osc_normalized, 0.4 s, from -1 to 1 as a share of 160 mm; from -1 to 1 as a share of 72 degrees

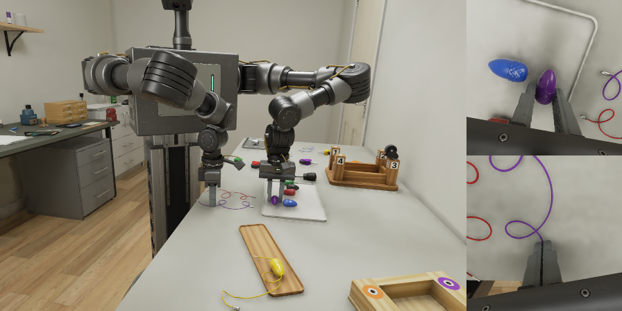R 288 19 12, 0 0 -100, 93 -38 0, 1. L 350 214 21, 0 0 -100, -56 -83 0, 24. Base. Camera 1057 -294 406, -86 43 -28, 44 90 3

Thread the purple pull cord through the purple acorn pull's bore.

[0.000, 0.000, 0.000, 0.000, 0.000, 0.000, 1.00, 0.000, 0.000, 0.000, 0.000, 0.000, 0.000, 0.99, 0.000, 0.000, 0.000]
